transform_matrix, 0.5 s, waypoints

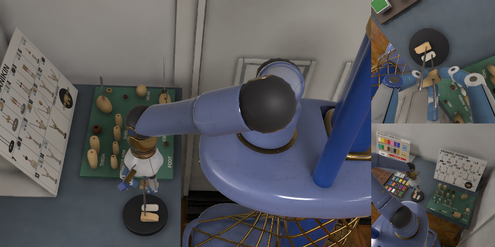R 368 109 142, 1 -7 -100, 53 -85 6, 23, tips 0 -19 148, 19 9 146, -17 10 149. Base. Camera 315 808 1160, -4 -66 -75, -100 1 5
matrix: 0.847 0.531 0.006 0.368 0.530 -0.845 -0.070 0.109 -0.032 0.062 -0.998 0.142; gripper: 0.023; thumb: 0.000 -0.019 0.148; index: 0.019 0.009 0.146; middle: -0.017 0.010 0.149
base: 0.000 0.000 0.000

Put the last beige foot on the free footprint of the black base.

matrix: 0.843 0.538 0.014 0.368 0.537 -0.840 -0.074 0.109 -0.028 0.070 -0.997 0.104; gripper: 0.007; thumb: 0.000 -0.016 0.146; index: 0.018 0.010 0.147; middle: -0.014 0.007 0.147
base: 0.000 0.000 0.001
